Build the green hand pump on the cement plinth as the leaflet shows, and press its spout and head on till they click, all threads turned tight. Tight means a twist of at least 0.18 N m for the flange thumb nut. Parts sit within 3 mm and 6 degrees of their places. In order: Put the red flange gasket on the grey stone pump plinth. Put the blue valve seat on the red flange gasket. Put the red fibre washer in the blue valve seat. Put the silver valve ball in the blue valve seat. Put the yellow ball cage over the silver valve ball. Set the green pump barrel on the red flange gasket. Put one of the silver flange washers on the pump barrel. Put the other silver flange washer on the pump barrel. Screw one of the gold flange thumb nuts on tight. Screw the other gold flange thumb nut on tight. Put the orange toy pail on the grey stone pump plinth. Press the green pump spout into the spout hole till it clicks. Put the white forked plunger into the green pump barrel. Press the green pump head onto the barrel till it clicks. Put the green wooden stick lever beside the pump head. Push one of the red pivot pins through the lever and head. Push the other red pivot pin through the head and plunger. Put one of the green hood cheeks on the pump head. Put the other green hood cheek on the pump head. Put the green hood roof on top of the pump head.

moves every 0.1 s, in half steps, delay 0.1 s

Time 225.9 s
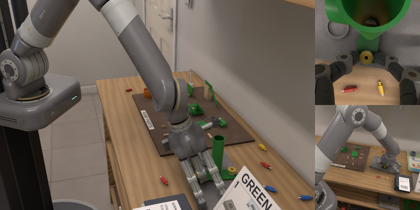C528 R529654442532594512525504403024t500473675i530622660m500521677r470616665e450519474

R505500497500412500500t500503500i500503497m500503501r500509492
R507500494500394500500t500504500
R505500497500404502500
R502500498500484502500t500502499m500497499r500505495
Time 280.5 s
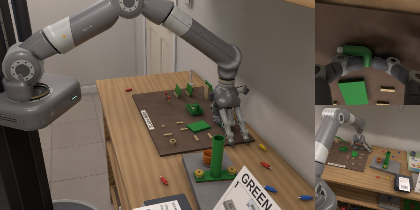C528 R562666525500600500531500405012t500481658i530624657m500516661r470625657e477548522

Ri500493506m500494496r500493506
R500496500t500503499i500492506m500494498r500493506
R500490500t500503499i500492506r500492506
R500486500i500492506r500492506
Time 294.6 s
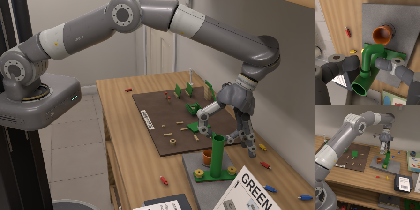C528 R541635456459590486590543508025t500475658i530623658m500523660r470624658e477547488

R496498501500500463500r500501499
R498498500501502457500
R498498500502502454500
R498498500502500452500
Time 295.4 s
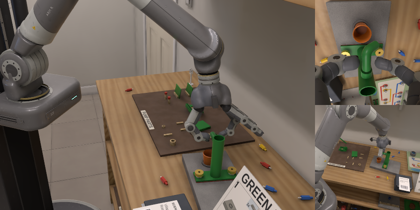C528 R542635456523597488597478506025t500475658i530625657m500523660r470625657e447514486

R500500498502500451500
R500500498502500451500
R499502496502502452500
R499502496501502457500
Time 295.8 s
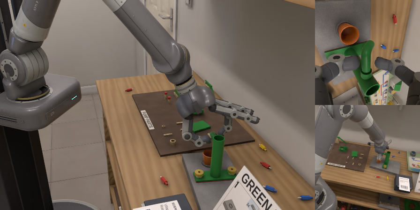C528 R543635456556582489583444504025t500475658i530625657m500523660r470625657e436509480

R500502498500500461500
R500502500500500461500e485514440
R502500500501500459500
R502502500503498456500
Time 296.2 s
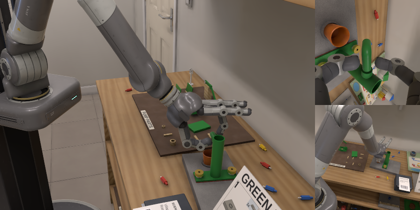C528 R543635456577562488563422503025t500475658i530625657m500523660r470625657e432511468

R502502500502500454500e505554403
R502502500500500453500e509572390
R502502498500500451500
R502502498501500457500
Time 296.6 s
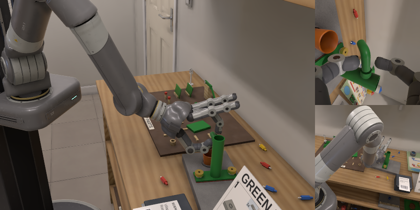C528 R543634456594533489533406502025t500475658i530625657m500523660r470625657e434524447

R502502498501500467500
R502502500500500480500
hold
hold
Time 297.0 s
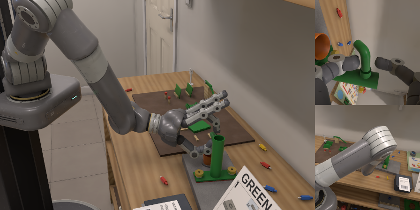C528 R544634456598517488518402502025t500475658i530625657m500523660r470625657e437535438

hold
R500502500500500498500t500503500m500497500
R500502500500500500500t500505500m500495500
R500502500499500515500m500495500
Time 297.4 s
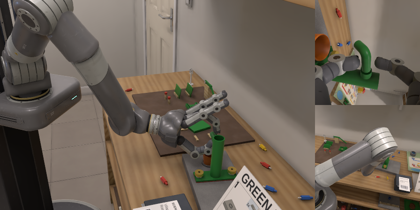C528 R544634456598517488517402502021t500477658i530625657m500521660r470625657e437535438

R500500500498500529500t500504500m500495500
R500498502496500540500t500503500m500495500
R500500502496500546500t500503500m500495500
R500500500496500548500t500500499m500498498
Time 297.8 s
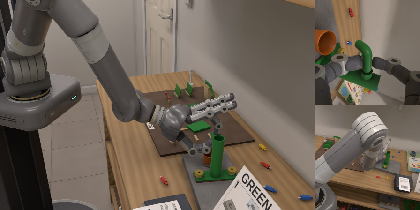C528 R544635456590542488543410505013t500480658i530625657m500516661r470625657e434520454

R498500500496500546500t500502498i500497502m500494496r500495504
R498500500497502544500t500505497i500493506m500490494r500493506
R500500500497502544500t500506497i500493506r500493506
R498500502498500537500t500507497i500492506m500489495r500492506
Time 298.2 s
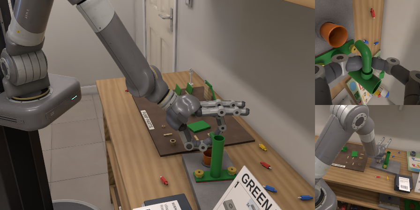C528 R543636456572568486570429507011t500480657i530619661m500515659r470619662e434510472

R499498504500500529500i500492506r500492506
R500500500499502523500i500492506r500492506
R500498500498502517500i500492505r500492505
R500498500498500509500i500492505r500492505
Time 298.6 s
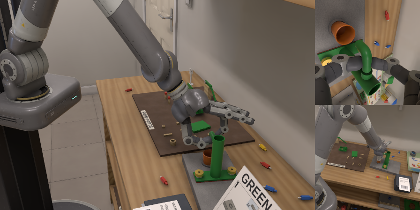C528 R543636456559580485581442508010t500481657i530610668m500514659r470610668e437508484

Ri500492505r500492505
Ri500492505r500492505
R500500500r500493504
R500500498t500508496i500496502m500488494
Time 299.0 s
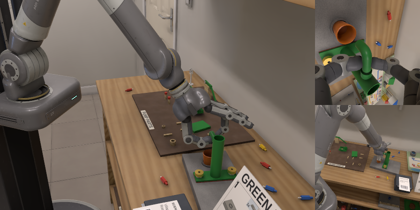C528 R543636456558580485582443508010t500481658i530601674m500514659r470601674e438508485

R499500494m500487494
R500500490t500509496r500498501
R501500487i500499500
R502500489i500498501
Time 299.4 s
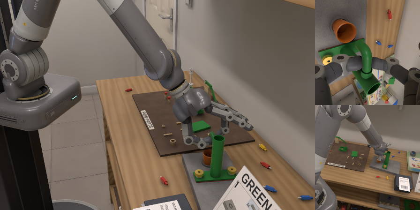C528 R543636455558580485582443508010t500481657i530599675m500514659r470598675e438509484

Rr500499500
R500500492i500497501
hold
Rr500498501
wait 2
R500500498
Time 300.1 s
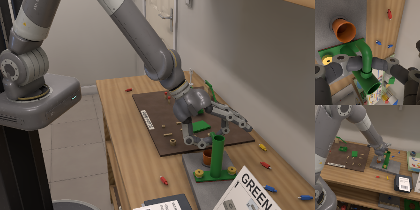C528 R543636455558580485582443508010t500481657i530595676m500514659r470595676e438509484

R498500502
R498500502
hold
hold
hold
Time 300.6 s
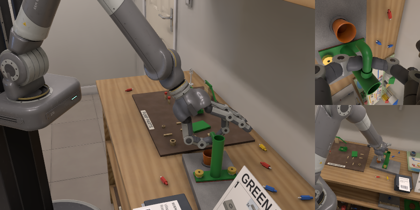C528 R543636455558580484582443508010t500481658i530595676m500515660r470595677e438508485

hold
R498500502
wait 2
Rt500504498m500493497
Rt500500499m500499500
Rt500498500m500501500
Rt500497500m500502500
Rt500496500m500503500
Rt500494500i500508496m500506499r500508496
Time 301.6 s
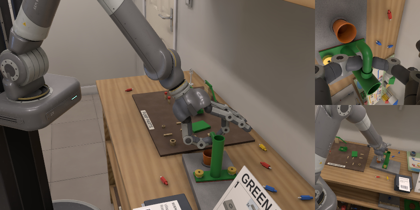C528 R543636456558580485582443508015t500479658i530595676m500517661r470595677e438508485

Rt500497500i500517491m500506499r500517491
Rt500498500i500517490m500504500r500519489
Ri500516489r500516490
Ri500514489r500511492
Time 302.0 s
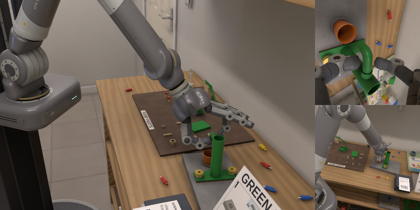C528 R543636456558580485582443508024t500475658i530610668m500523660r470611668e438508485

R492490502i500511491r500510492
R481472506r500507494
R469456517502502502500i500504497r500505495
R464450532506506501500r500503497
